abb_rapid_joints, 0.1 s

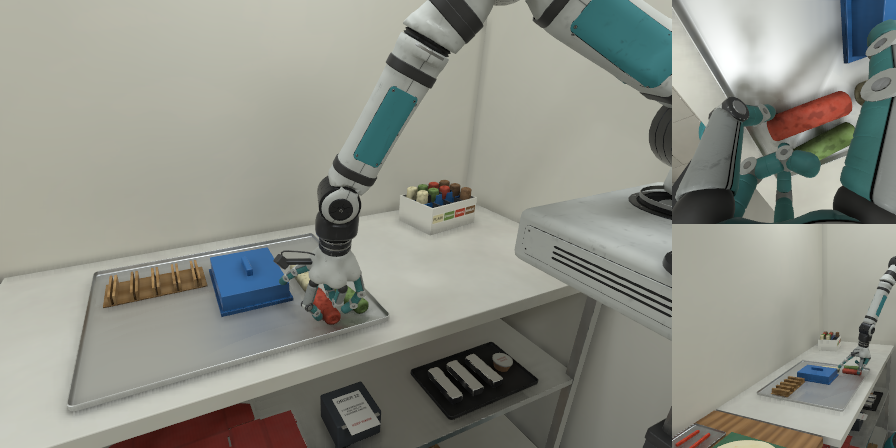R joints -53 48 105 -21 23 144, 414 407 898, 17 0 -99, 30 -95 6, 102, tips 0 -30 146, 111 -36 130, 69 95 129, -17 25 146, 20 6 93. Torso joints 809. Base. Camera -224 679 1375, 84 -38 -39, -41 -91 0
MoveAbsJ [-52.6,47.5,104.6,-20.5,23.2,143.6], vmax, fine, tool0;
g_MoveTo 102.5;
Set_thumb [0.0,-30.3,146.5];
Set_index [111.1,-36.3,129.6];
Set_middle [68.7,95.1,129.4];
Set_ring [-17.5,24.6,146.3];
Set_little [19.6,6.5,92.9];
Set_torso [809.4];
Set_base [0.0,0.0,0.0];

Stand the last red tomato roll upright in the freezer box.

MoveAbsJ [-52.5,48.8,104.3,-21.4,22.2,144.4], vmax, fine, tool0;
g_MoveTo 102.7;
Set_thumb [0.0,-31.1,146.6];
Set_index [111.2,-36.6,129.4];
Set_middle [68.6,95.2,129.4];
Set_ring [-17.6,24.7,146.2];
Set_little [19.5,6.5,92.9];
